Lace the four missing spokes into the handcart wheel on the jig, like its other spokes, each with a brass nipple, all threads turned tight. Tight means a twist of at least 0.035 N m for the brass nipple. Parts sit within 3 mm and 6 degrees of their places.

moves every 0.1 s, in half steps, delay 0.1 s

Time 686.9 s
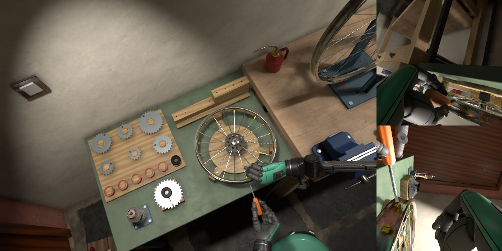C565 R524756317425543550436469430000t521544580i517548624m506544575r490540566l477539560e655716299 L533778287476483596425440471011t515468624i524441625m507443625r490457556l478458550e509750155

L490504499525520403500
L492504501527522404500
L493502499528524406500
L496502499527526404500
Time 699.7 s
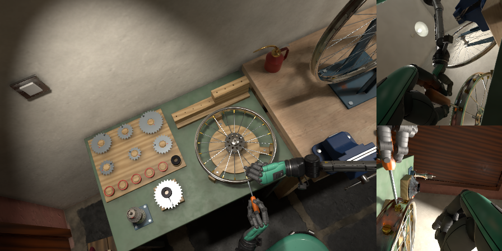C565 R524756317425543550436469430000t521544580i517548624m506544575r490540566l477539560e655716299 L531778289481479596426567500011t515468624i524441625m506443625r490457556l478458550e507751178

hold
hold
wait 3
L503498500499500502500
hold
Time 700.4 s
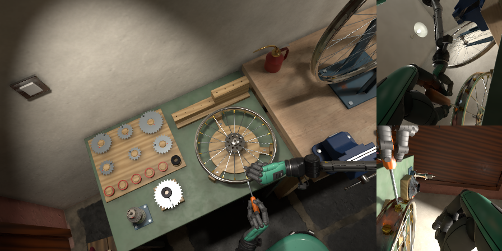C565 R524756317425543550436469430000t521544580i517548624m506544575r490540566l477539560e655716299 L531778288481479596425566500011t515468624i524441625m506443625r490457556l478458550e507751178

L500500500
hold
L499498502
hold
hold
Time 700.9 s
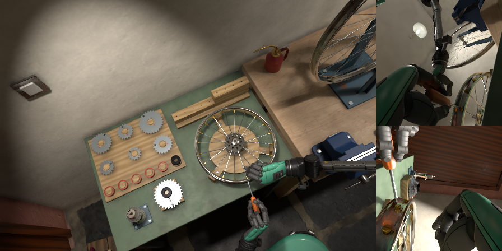C565 R524756317425543550436469430000t521544580i517548624m506544575r490540566l477539560e655716299 L531778288481479596424565499011t515468624i524441625m506443625r490457556l478458550e506751177

L500500500
hold
L502500501
L500500503499500502500
hold
L500498500500500503500
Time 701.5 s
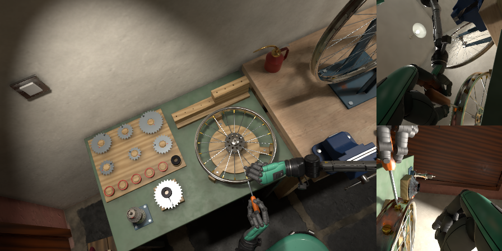C565 R524756317425543550436469430000t521544580i517548624m506544575r490540566l477539560e655716299 L531778289481479596424565499011t515468624i524441625m506443624r490457556l478458550e507751178

L499498502499498507500
L499498502498496511500e487492497
L499498502496496517500
L500498503495496522500
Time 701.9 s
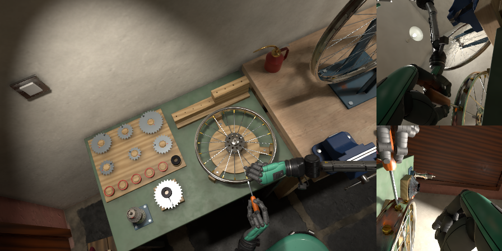C565 R524756317425543550436469430000t521544580i517548624m506544575r490540566l477539560e655716299 L531778289481479596421561497011t515468624i524441625m506443624r490457556l478458550e505750177

L500498503495496515500
L499498502498498506500
hold
L500500503
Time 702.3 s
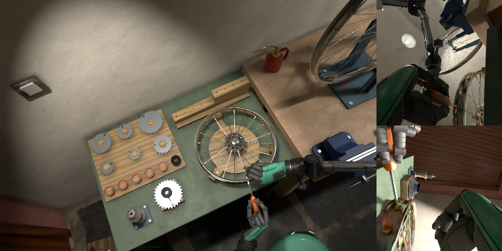C565 R524756317425543550436469430000t521544580i517548624m506544575r490540566l477539560e655716299 L531778289481480596415552494011t515468624i524441625m506443624r490457556l478458550e503749175

hold
hold
L500500500503502490500
L500500497506504481500
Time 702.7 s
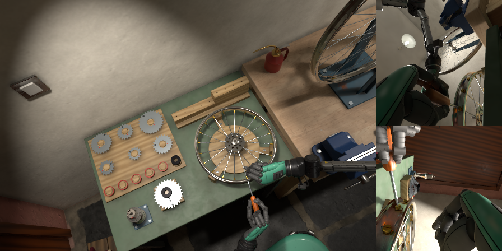C565 R524756317425543550436469430000t521544580i517548624m506544575r490540566l477539560e655716299 L531778289481480596415553494011t515468624i524441625m506443624r490457556l478458550e503749175

L501500498504506480500
L503500497504504483500
L500500497502502489500
hold
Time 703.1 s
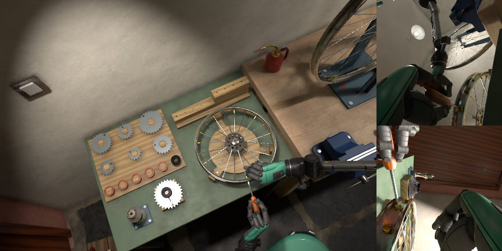C565 R524756317425543550436469430000t521544580i517548624m506544575r490540566l477539560e655716299 L531778288481479596423564499011t515468624i524441625m506443624r490457556l478458550e505750177

hold
hold
L500500500501500496500
L499500502502502494500
L499500502501502496500
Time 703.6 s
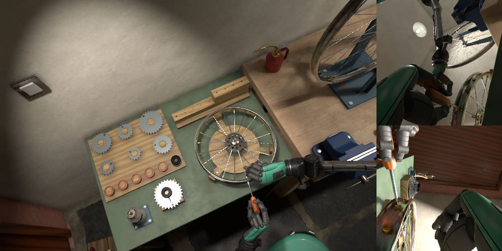C565 R524756317425543550436469430000t521544580i517548624m506544575r490540566l477539560e655716299 L531778288481479596425566499011t515468624i524441625m506443624r490457556l478458550e506751177

hold
L499500502
hold
hold
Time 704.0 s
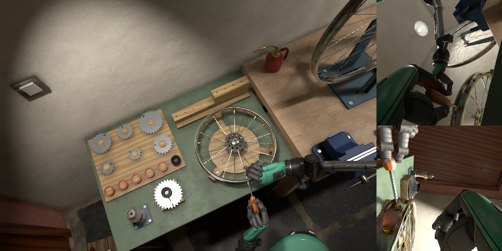C565 R524756317425543550436469430000t521544580i517548624m506544575r490540566l477539560e655716299 L530778289481479596426567500011t515468624i524441625m506443624r490457556l478458550e506751178

L502500501t503479493i497514495m500504499
L502500501500500503500
hold
Lm500506497
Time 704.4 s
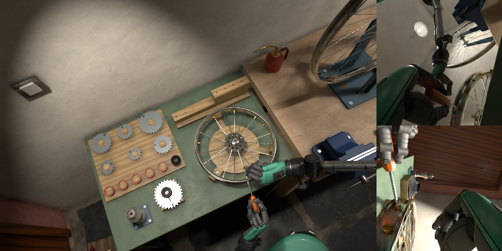C565 R524756317425543550436469430000t521544580i517548624m506544575r490540566l477539560e655716299 L531778289481479596425566500011t515467624i524441625m506442625r490457556l478458550e506751179

L500498500499500502500
L499498502498498506500
L499498502498496511500
L500498500497496519500
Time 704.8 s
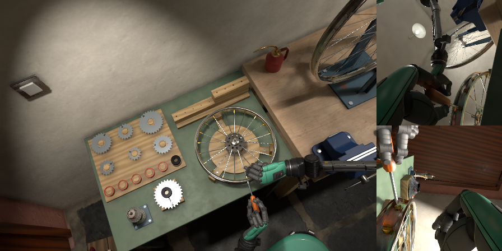C565 R524756317425543550436469430000t521544580i517548624m506544575r490540566l477539560e655716299 L530778289481479596423564498011t515467624i524441625m506443625r490457556l478458550e506750178

L500498500495496522500
L500498500495498515500
L499500502
hold
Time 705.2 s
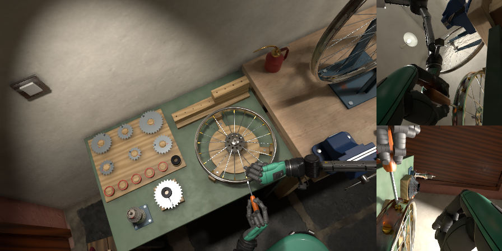C565 R524756317425543550436469430000t521544580i517548624m506544575r490540566l477539560e655716299 L530778289481480596416554495011t515467624i524441625m506443625r490457556l478458550e503749176

hold
hold
L502498501496494520500
L502496501490488542500
L503496500482482564500
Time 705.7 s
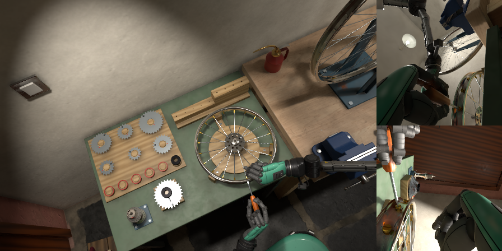C565 R524756317425543550436469430000t521544580i517548624m506544575r490540566l477539560e655716299 L531778289481480596415553495011t515467624i524441625m506443625r490457556l478458550e503748175

L504496501478478581500e471474451
L504496501477480588500m500505498
L504498501476482590500
L504500501474482591500
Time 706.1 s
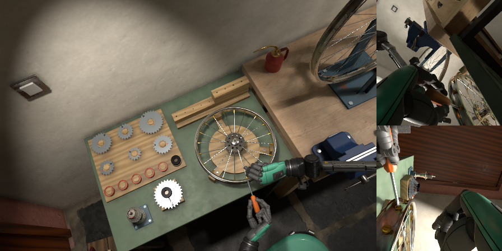C565 R524756317425543550436469430000t521544580i517548624m506544575r490540566l477539560e655716299 L531777289477482596403494476011t516468624i524441625m506443625r490457556l478458550e498744165

L504500501476482593500
L503500500477480591500
L498502499476480590500
L497502500474480591500
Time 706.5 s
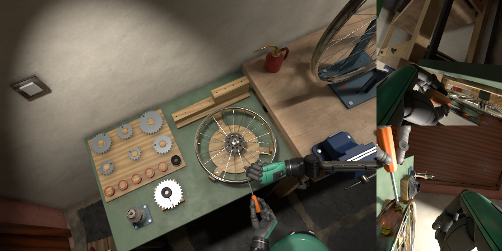C565 R524756317425543550436469430000t521544580i517548624m506544575r490540566l477539560e655716299 L532777290476483596428437471011t516467624i524441626m507443625r490457556l478458550e510751157

L500502500474478591500
L502500501477478591500e586530526
L503502503477480591500
L504502501476480590500
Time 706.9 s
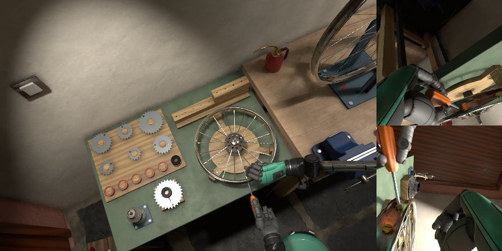C565 R524756317425543550436469430000t521544580i517548624m506544575r490540566l477539560e655716299 L531777289474483595490403480011t516467624i524440626m507443625r490457556l478458550e527758160

L504502501476480590500
L506502502477480591500e513508556
L506502502477482588500
L503500503483486572500
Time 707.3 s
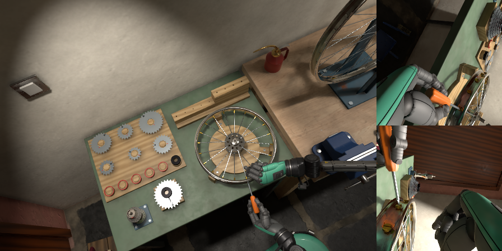C565 R524756317425543550436469430000t521544580i517548624m506544575r490540566l477539560e655716299 L531778289472482594563422504011t516467624i524440626m507443625r490457556l478458550e535761169

L503500500488490551500
L503500497
L504502493501500498500
L503502490503502490500
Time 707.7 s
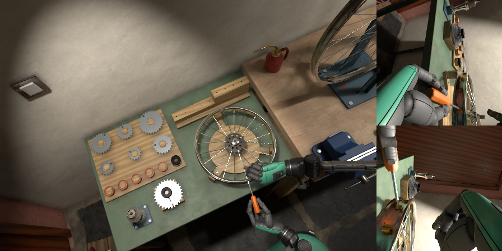C565 R524756317425543550436469430000t521544580i517548624m506544575r490540566l477539560e655716299 L532778289472480594587453516011t516467624i524440626m507443625r490457556l478458550e536761176

L502502491503502487500
L501502493504504480500
L501500496509508465500
L500500500515512439500e481496467
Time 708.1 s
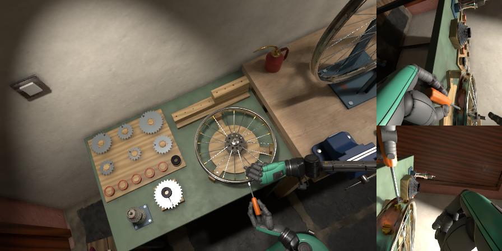C565 R524756317425543550436469430000t521544580i517548624m506544575r490540566l477539560e655716299 L532778288472480594582444513011t516467624i524440626m507443625r490457556l478458550e536761173

L500500500522518416500
L501498498526520406500
L500496497525522403500
L500496500527522402500
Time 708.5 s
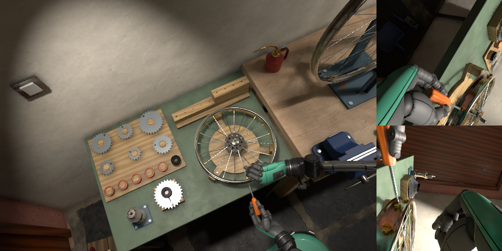C565 R524756317425543550436469430000t521544580i517548624m506544575r490540566l477539560e655716299 L532779287472482594539408494011t516467624i524440626m507443625r490457556l478458550e531760164

L500498500527522402500
L497498500525522403500
L497498500525522403500
L497498500525520403500
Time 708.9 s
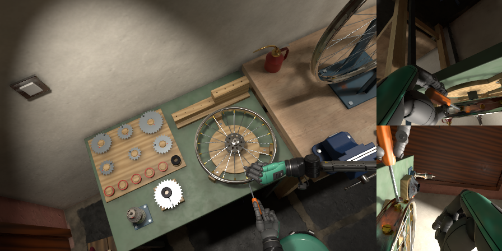C565 R524756317425543550436469430000t521544580i517548624m506544575r490540566l477539560e655716299 L533778287474484595465410475011t516467624i524440626m507443625r490457556l478458550e518754156

L497500500525520403500
L494502500525522403500
L492502501525522403500
L490504499527522404500
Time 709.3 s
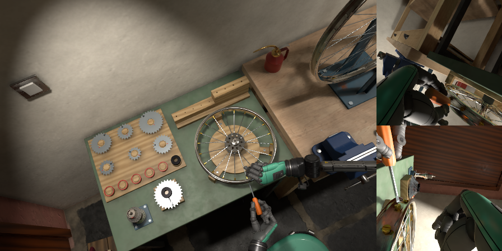C565 R524756317425543550436469430000t521544580i517548624m506544575r490540566l477539560e655716299 L533778287476484596411463472011t516467624i524440626m507443625r490457556l478458550e502746158

L493504499527524404500
L496502499527526404500
L496502499524524410500
L499500502518516436500
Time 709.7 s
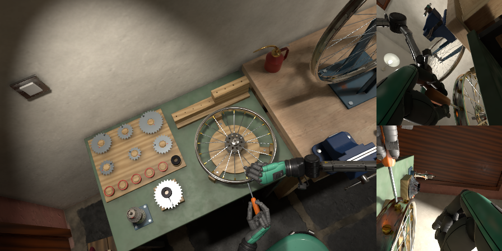C565 R524756317425543550436469430000t521544580i517548624m506544575r490540566l477539560e655716299 L531778287480481596408537488011t516467624i524440626m507443625r490457556l478458550e501748170

L500498503509506468500
L500498503505502488500t501480492i496516493m500505498
hold
hold
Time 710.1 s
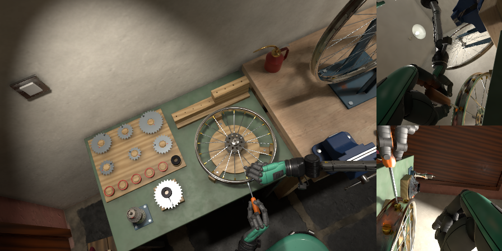C565 R524756317425543550436469430000t521544580i517548624m506544575r490540566l477539560e655716299 L531778288482479596424564499011t516467624i524440625m507443625r490457556l478458550e507751176

Li498514494
hold
hold
L502500501501500498500
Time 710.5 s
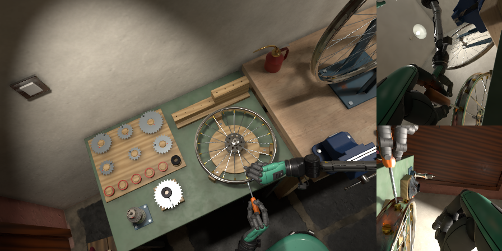C565 R524756317425543550436469430000t521544580i517548624m506544575r490540566l477539560e655716299 L531778288482479596423564500011t515468624i524441625m507443625r490457556l478458550e507751176

L503500503503500497500
hold
L499498502
hold
